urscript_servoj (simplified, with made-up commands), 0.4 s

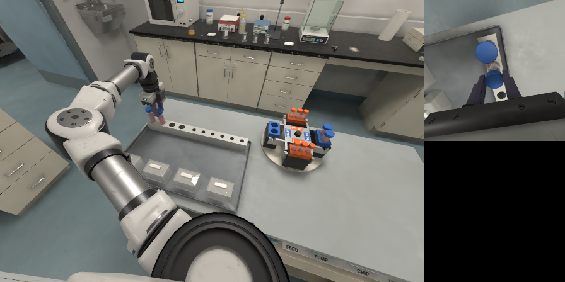R joints -61 101 101 65 76 85 -81, 805 314 121, 1 0 -100, 98 -20 1, 33. Torso joints 672. Base. Head 6 50. Camera 246 8 610, 64 7 -77, 11 -99 0
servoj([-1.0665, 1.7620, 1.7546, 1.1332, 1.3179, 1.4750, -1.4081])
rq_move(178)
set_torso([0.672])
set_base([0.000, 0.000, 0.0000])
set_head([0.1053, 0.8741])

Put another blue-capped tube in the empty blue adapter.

servoj([-1.0598, 1.8262, 1.7163, 1.1038, 1.2763, 1.5455, -1.3931])
rq_move(255)
set_base([0.000, 0.000, -0.0002])
